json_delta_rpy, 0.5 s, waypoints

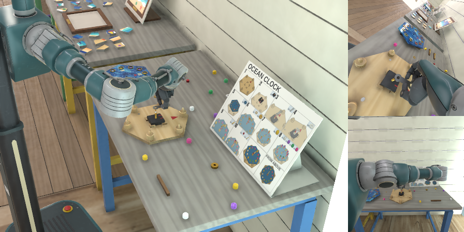R 420 -295 72, -3 -6 -100, 28 96 -6, 4, tips 18 32 107, 19 59 107, 6 44 65, -10 42 57, -22 41 52. Base. Camera -460 -1565 1049, 50 67 -55, 81 -59 0

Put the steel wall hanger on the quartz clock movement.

{"arm": {"position": {"x": -0.2, "y": 0.4, "z": -21.7}, "rotation": {"roll": -0.3, "pitch": 0.2, "yaw": -0.3}, "grip": 0.01, "thumb": {"thumb_x": 0.0, "thumb_y": 5.0, "thumb_z": -3.0}, "index": {"index_x": 0.0, "index_y": -3.0, "index_z": -2.0}, "middle": {"middle_x": 0.0, "middle_y": 0.0, "middle_z": -0.1}, "ring": {"ring_x": -0.3, "ring_y": -0.6, "ring_z": 0.6}, "little": {"little_x": 0.8, "little_y": -0.8, "little_z": 0.6}}, "base": {"forward": 0.0, "left": -0.4, "turn_left": 0.0}}
